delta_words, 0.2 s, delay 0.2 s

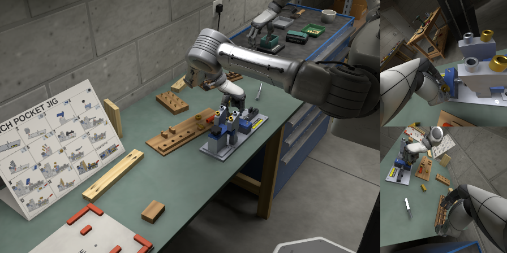R 314 749 1664, 0 100 0, -93 0 -37, 51, tips 13 17 134, 25 85 136, 7 85 135, -11 44 71. L 166 886 1292, 0 100 1, -99 0 13, 9, tips 16 -33 134, 16 -68 135, 7 -49 68, -11 -46 60. Base. Camera 1806, 0 59 81, 100 0 0

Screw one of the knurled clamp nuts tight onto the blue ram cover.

R right 0 tipaway 0 close 1t500499500i500500500m500500500r500500500 L away 3 cw 52 close 9t502481493i503519493m500500500r500500500 B500500500
